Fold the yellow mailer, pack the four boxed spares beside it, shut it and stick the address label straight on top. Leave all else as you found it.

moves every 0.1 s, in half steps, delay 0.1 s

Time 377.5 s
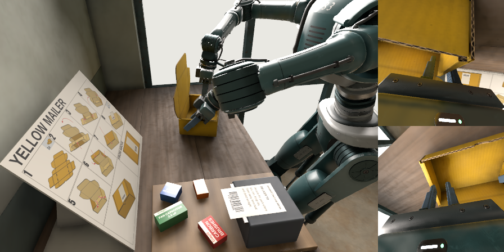C532 R514602472489599503482501402024e560526529 L496611426434575511483500401026e522542351

hold
L499502503
hold
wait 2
R504484505 L509478496498500486540
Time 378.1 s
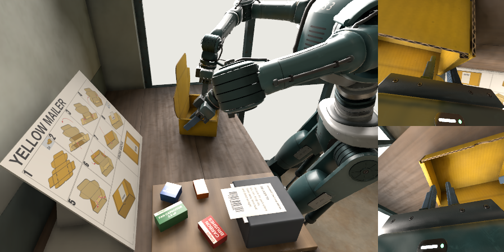C532 R514602472489599503482501402024e560526529 L496610426434574511483500401026e522542351

R506446509497504499500 L522452491495498472500
R508426525498514501500 L535428486493498460500
R517440547498526501500 L545424478493500455500
R525468572500542500500 L546432458494498457500
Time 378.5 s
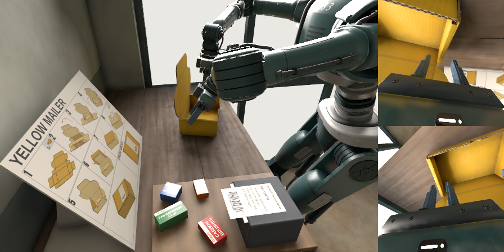C532 R516592475490599503475501403024e562521532 L501599424451587508484500401055e522534348

R530488591500554500500 L545446435494492464500
R536496600500560500500 L533466405495486472500
R537496602500560500500 L518482385497482477500
R537498602500560500500 L502494372498482479500
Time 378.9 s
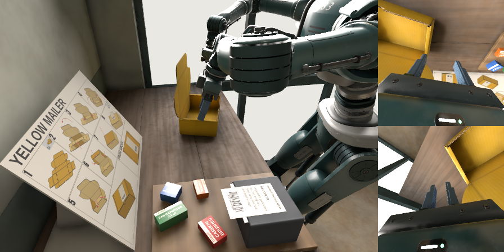C532 R522589494491599506440500420024e574519543 L509589409472596503490500400066e526526336

R534498594500556500500e567498538 L494500371501482480500
R520500561499536498500 L490502373501480480500
R507500523 L487502372499480481500
R500502500502500499500 L487502372499482481500
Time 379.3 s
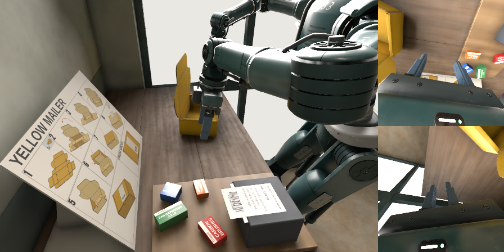C532 R528588510494600508418499443024e588519551 L508589383486599501504501400066e541526315

R499500498 L489504377499482481500
L491512392500484485500
L493528412499488487500
L496552448499492492500
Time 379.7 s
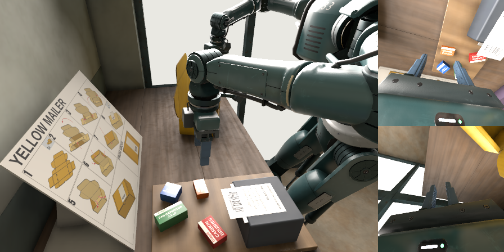C532 R528588510494599509418500442024e588519551 L506590359498600501516501401066e556527304

L499568481
L500552500
L499524503
hold
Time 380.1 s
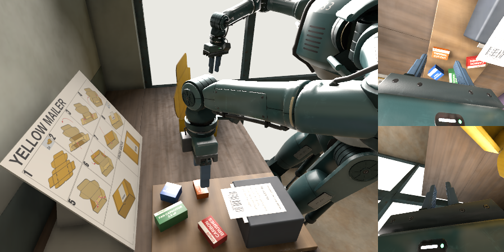C532 R528588510494599509418500442024e588519551 L506601355501600500518500402066e557529303

L500502500
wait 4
R502500499 L502498499
hold
hold
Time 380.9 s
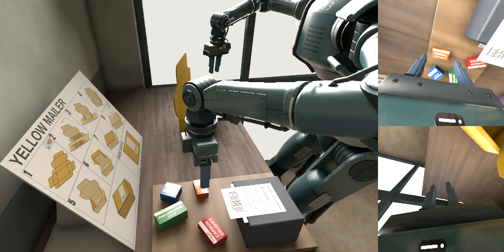C532 R528588509494599509418500442024e588519551 L506601355500600500518500402066e557529303

hold
L500522500500498500500
L500544500500496500500e488504507
L500554500500496500500e488502507
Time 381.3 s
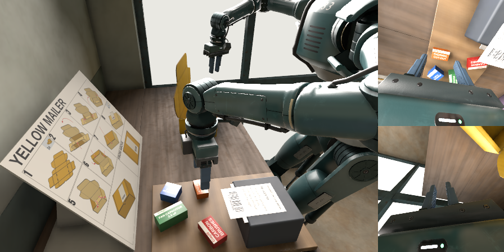C532 R528588509494599509418500442024e588519551 L506604355500600500519500402066e557529303

L498546501e490504506
L501538502e493510505
R500500500 L500528500e493510505
hold
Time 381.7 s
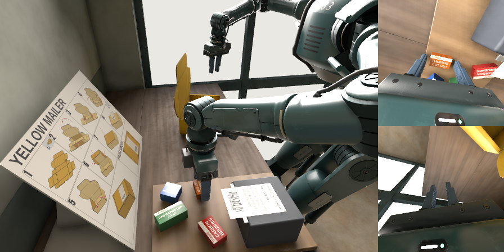C532 R528588509494599509418500442024e588519551 L506613355500600500520500402066e555531304

L498504501
hold
hold
L500500500500500500496
hold
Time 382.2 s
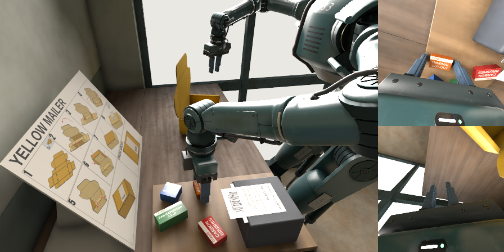C532 R528588509494599509418500442024e588519551 L506614355500600500520500402066e554531305

L500500500500500500496
L500500500500500500496
L500500500500500500496
L500500500500500500496
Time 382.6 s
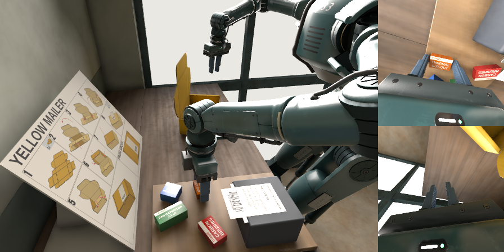C532 R528588509494599509418500442024e588519551 L506614355500600500520500402058e554531305

L500500500500500500496
L500500500500500500496
L500500500500500500496
L500500500500500500496
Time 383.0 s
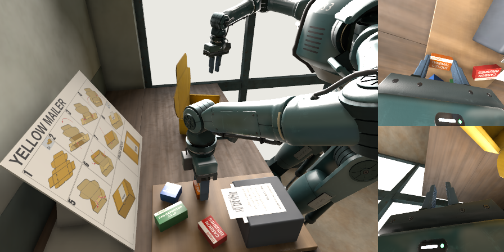C532 R528588509494599509418500442024e588519551 L506614355500600500520500402050e554531305

hold
L500500500500500500496
L500496500500500500505
L500476500
L500452500
L500426500
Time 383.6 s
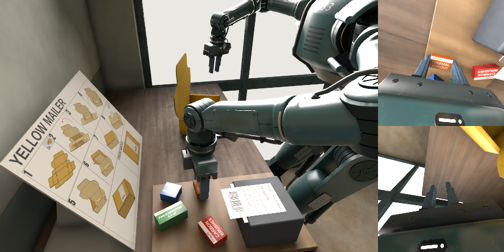C532 R528588509494599509418500442024e588519551 L506612355500600500520500402049e555531304

L501410502
L502408510500496500500
L503420525499492498500
L506450562499480498500
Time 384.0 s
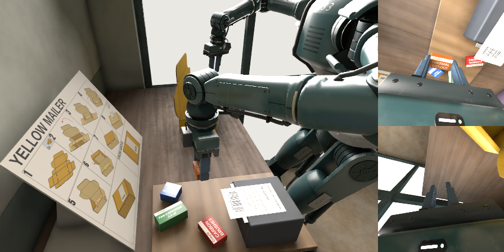C532 R528588509494599509418500442024e588519551 L506595355500600500521500402049e558527302

L508480600500470500500e439492542
L511498623500462500500e421492560
L512500627500460500500e417492572
L513502628502460499500e420496580
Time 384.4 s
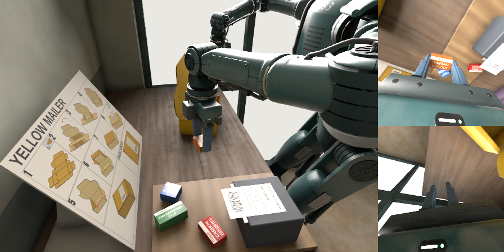C532 R528588509494599509418500442024e588519551 L507589373500600499540499408049e547526310

L512502627503460501500
L514502626503460501500
L513502624502460499500
L515502623502460499500
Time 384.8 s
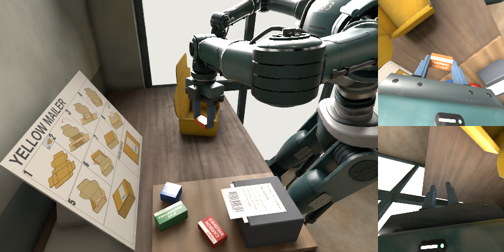C532 R528588509494599509418500442024e588519551 L510589399500600499564499423049e530525328

L514504621500460500500
L515506619501462502500e464502609
L515506617503462501500e474500607
L516506616503462501500
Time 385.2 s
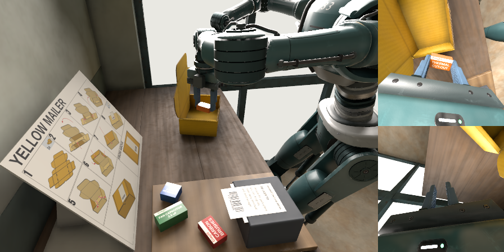C532 R528588509494599509418500442024e588519551 L513590425500600499583499444049e520527351

L516506616502462499500
L515506617500464500500
L512510611500464500500
L512524588501472502500
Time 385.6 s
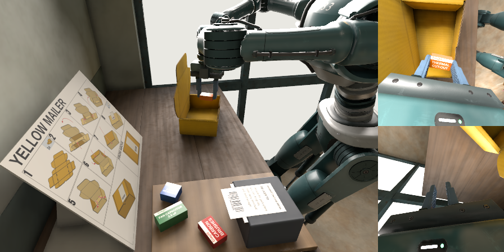C532 R528588509494599509418500442024e588519551 L516591449501600499595499468049e518528375

L508544557503482501500
L502564527503490501500
L499576509
L498580501
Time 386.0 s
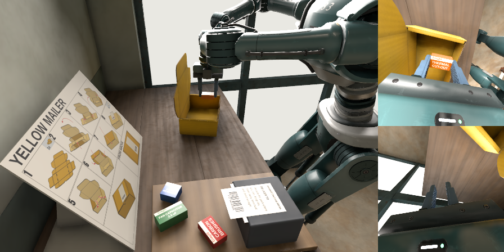C532 R528588509494599509418500442024e588519551 L518600463500600500599500483049e521533388

L499576498
L499558498
L499536498
L500516500
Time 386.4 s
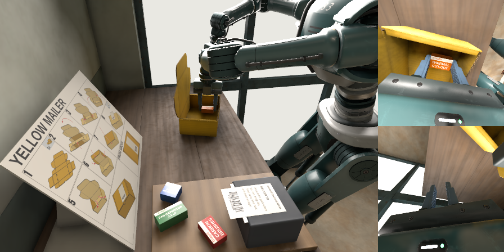C532 R528588509494599509418500442024e588519551 L517615463500600500599500483049e522541390

hold
hold
L500502500500500500510
L500502500500500500509
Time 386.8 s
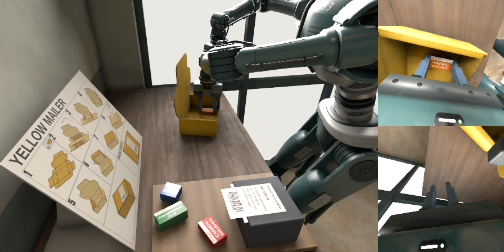C532 R528588509494599509418500442024e588519551 L517616463500600500599500483049e522542390

hold
hold
L500486500
L500464500
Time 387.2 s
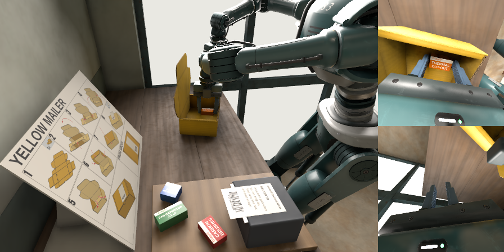C532 R528588509494599509418500442024e588519551 L517617463500600500599500483058e522542390

L500438500
L500418500
L500410494
L498414484
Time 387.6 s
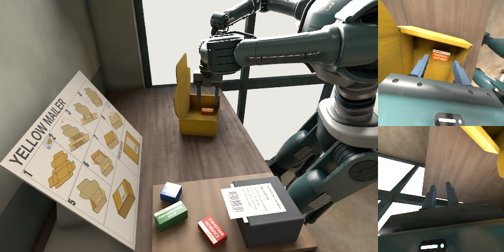C532 R528588509494599509418500442024e588519551 L517603463500600500599500483058e521536389

L493434455496502500500
L488464416494506500500
L485484387492506501500
L484494375492506501500
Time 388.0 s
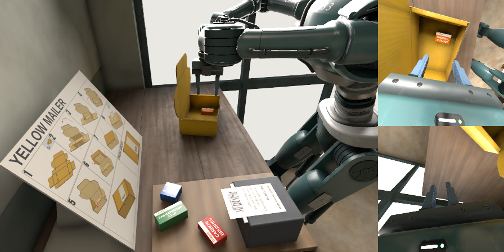C532 R528588510494599509418500442024e588519551 L516591450499600497598500481058e519528380

L484492375492506501500
L484494373492506501500
L479494373492506501500e520480393
L477496373492506501500
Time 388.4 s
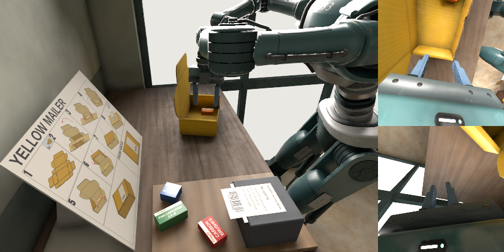C532 R528588509494599509418500442024e588519551 L513590424498600492597500477058e519526357

L472496377492506501500
L464498379490506502500
L457498382490506502500
L454500380490506502500
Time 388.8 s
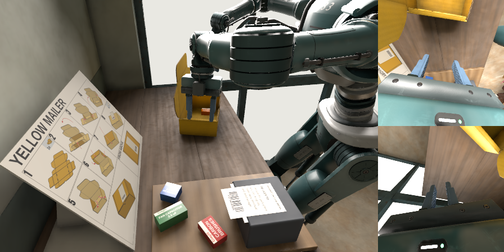C532 R528588509494599509418500442024e588519551 L506589399496599487596500472058e526523336

L452500381493506503500
L450500382493506503500
L451500384493506503500e545496445
L451500384490506502500e542496453
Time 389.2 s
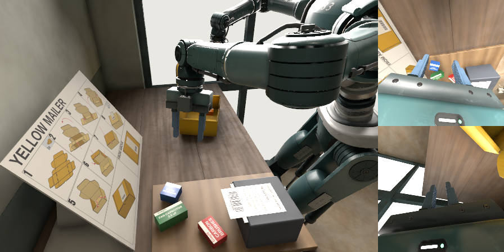C532 R528588509494599509418500442024e588519551 L497589374494598482595500468058e536524321

L455506393493506503500e535498464
L463518407493506503500
L472538436
L488562470
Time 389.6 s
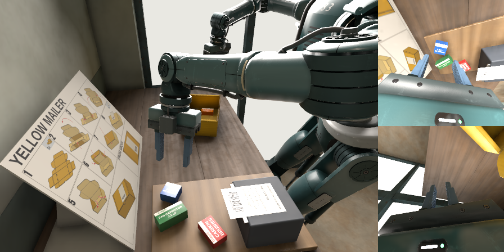C532 R528588509494599509418500442024e588520551 L488591353491597478593500464058e544523313

L497562493
L498536501
L499512503
hold
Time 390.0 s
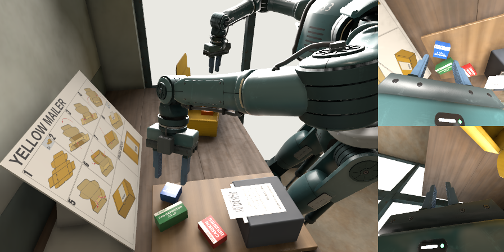C532 R528588509494599509418500442024e588519551 L487601351491597477593500464058e543527313

hold
hold
L501528502
L500556504
L499560503
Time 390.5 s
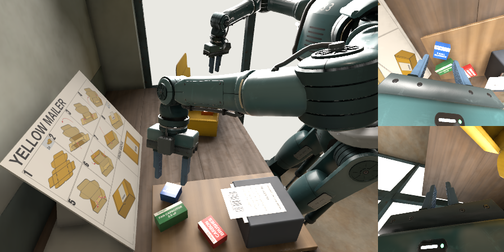C532 R528588509494599509418500442024e588519551 L487603351491597477593500464058e543527313

L499544503
L500524500500500500500
hold
hold
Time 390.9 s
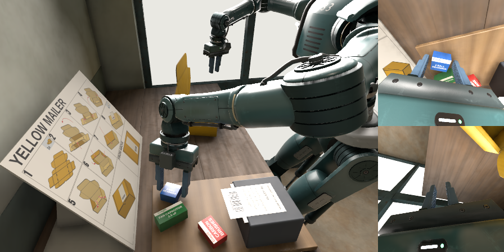C532 R528588509494599509418500442024e588519551 L487613352491597477593500464058e541531315

hold
L500500500500500500496
hold
L500500500500500500496
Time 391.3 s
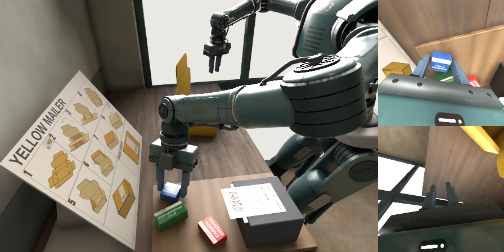C532 R528588509494599509418500442024e588519551 L487613352491597477593500464054e541531315

hold
L500500500500500500496
hold
L500500500500500500496
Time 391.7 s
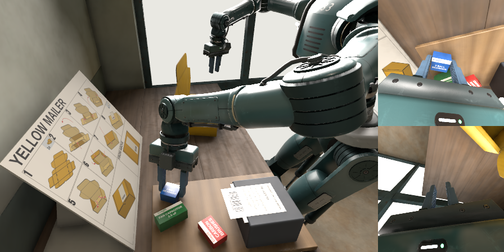C532 R528588509494599509418500442024e588519551 L487613352491597477593500464046e541531315

hold
L500500500500500500496
hold
L500500500500500500496
hold
L500486500500500500505
L500462500
L500434500
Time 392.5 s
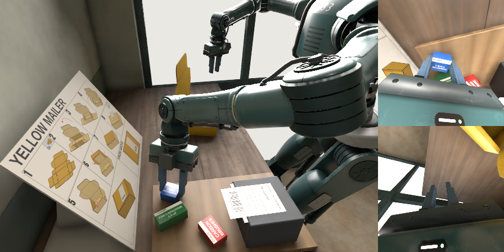C532 R528588509494599509418500442024e588520551 L487612352492597477593500464042e541531315

L500414500
L504410509500504500500
L510418524500508500500e502472499
L522442554499518498500e489478511
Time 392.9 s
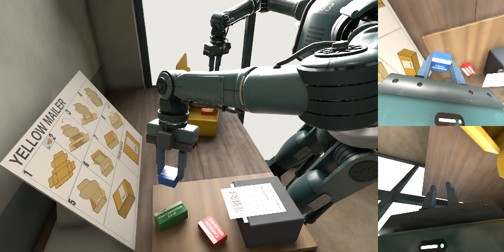C532 R528588509494599509418500442024e588519551 L487596352491597478593500463042e544526313

L536472589499532498500e476482525
L547494612500540500500
L550500620500544500500
L550502620500544500500
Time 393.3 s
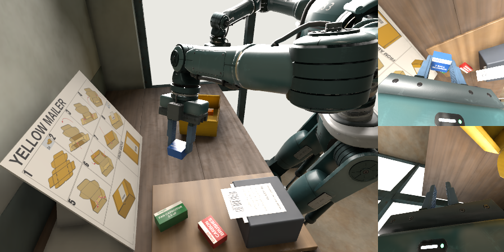C532 R528588509494599509418500442024e588519551 L494589369487597479584500445042e539522317

L551502622502544499500
L549500623502542499500
L547500621500542500500
L536502621500544500500e455492591
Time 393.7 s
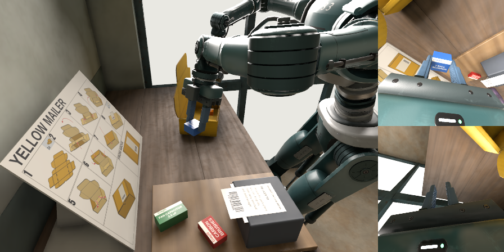C532 R528588509494599509418500442024e588519551 L504589394481597485563500422042e529522330

L522504620502544499500
L507504620502542499500
L497504622500540500500
L489506623500540500500
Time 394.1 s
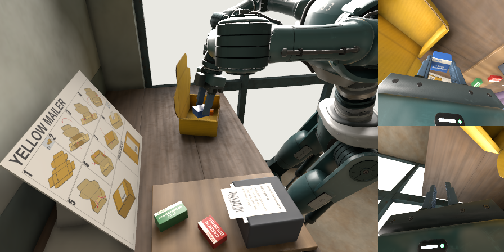C532 R528588509494599509418500442024e588519551 L509590419478597491536499407042e521522350

L486506622502540499500
L486506620502542499500
L486506622503542501500
L489512612501538502500
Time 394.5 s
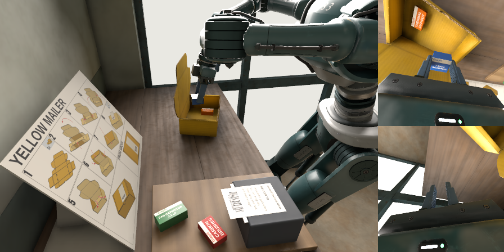C532 R528588509494599509418500442024e588519551 L506591444477597498507499400042e518524372

L490524592501530502500
L490542562500522500500
L494564528
L498578505
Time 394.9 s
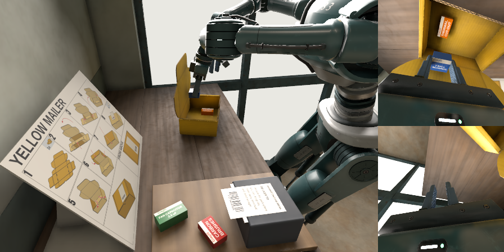C532 R528588509494599509418500442024e588519551 L505596464477597503484499401042e520528389

L499582496503500501500
L499570496
L499548498
L500526500
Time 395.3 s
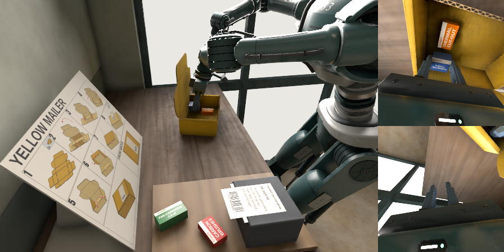C532 R528588509494599509418500442024e588519551 L504612465476597504483500401042e522537390

L500510500
hold
hold
L499502498500500500510
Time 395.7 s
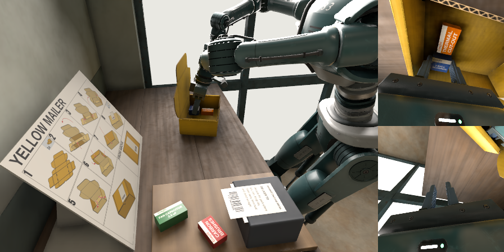C532 R528588509494599509418500442024e588519551 L504615465476597504483500401042e522539391

hold
hold
L500500500
L500486500
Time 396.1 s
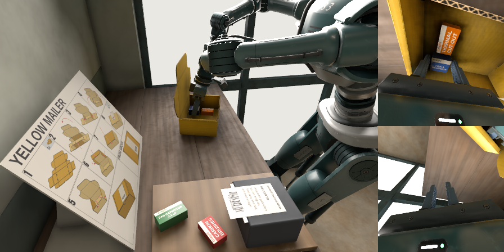C532 R528588509494599509418500442024e588519551 L504616464476597504483500401052e522539391

L500462500
L498434501
L501414502
L503412490499498498500
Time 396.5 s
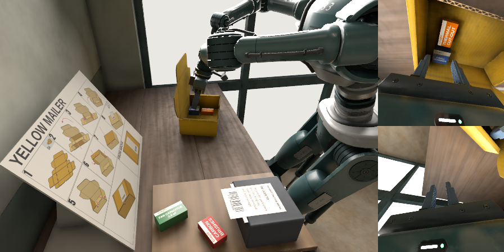C532 R528588509494599509418500442024e588519551 L504606464476597504483500401052e521535390

L503422471499494498500
L505444438499490498500
L509470404499484496500
L512488379500480494500
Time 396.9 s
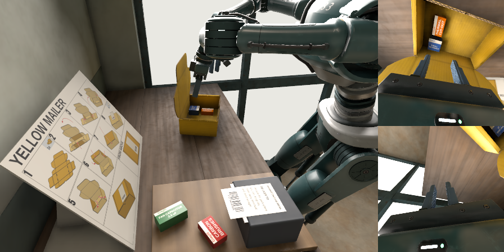C532 R528588510494599509418500442024e588519551 L505592456477597503488500401052e519526382

L512494370500480494500
L514496369500480496500
L514494369499480496500
L509494371498478494500
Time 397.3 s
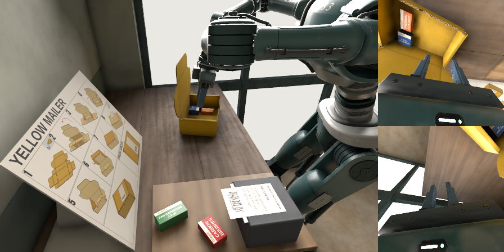C532 R528588509494599509418500442024e588519551 L508590429480598500502501400052e519523358

L502496372500478494500
L492500372500480494500e550492387
L481500372500480494500
L472500376500480494500
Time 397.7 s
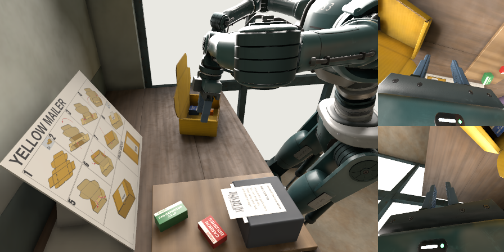C532 R528588509494599509418500442024e588519551 L508589403484599498517501401052e527522334

L465500376500480496500
L461500376500478496500
L462500377500478496500
L463502377500480496500
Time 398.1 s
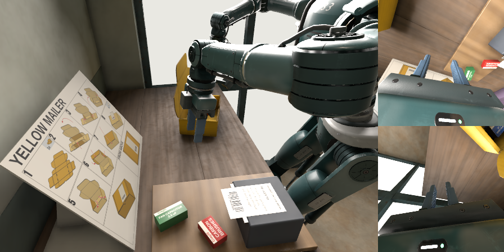C532 R528588509494599509418500442024e588519551 L501589377488599497532501405052e541523315

L463500377500480496500
L463500377500480496500e550500465
L463500377500480496500e541498473
L465506387500482496500
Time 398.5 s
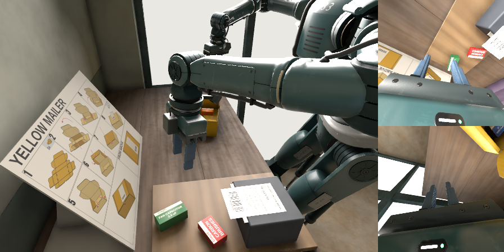C532 R528588509494599509418500442024e588519551 L494589352492600497545501411052e553525305

L471516402500484496500
L479538431499488498500
L489562468
L497562493
